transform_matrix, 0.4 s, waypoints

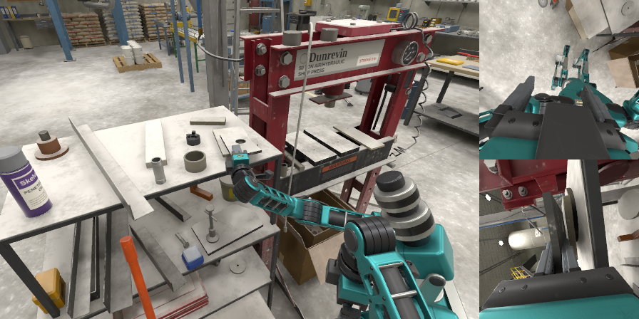R 620 -220 432, 43 -90 0, -1 0 -100, 16. L 262 180 362, 0 0 -100, 0 -100 0, 94. Camera 376 512 912, 25 -79 -56, -95 -30 -1
right matrix: -0.903 -0.006 0.430 0.620 -0.430 -0.002 -0.903 -0.220 0.007 -1.000 -0.001 0.432; gripper: 0.016
left matrix: 1.000 0.001 0.000 0.262 0.001 -1.000 0.000 0.180 0.000 0.000 -1.000 0.362; gripper: 0.094

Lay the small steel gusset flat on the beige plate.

right matrix: -0.900 0.003 0.435 0.619 -0.435 -0.026 -0.900 -0.220 0.008 -1.000 0.025 0.421; gripper: 0.000
left matrix: 1.000 0.001 0.002 0.261 0.001 -1.000 -0.001 0.181 0.002 0.001 -1.000 0.363
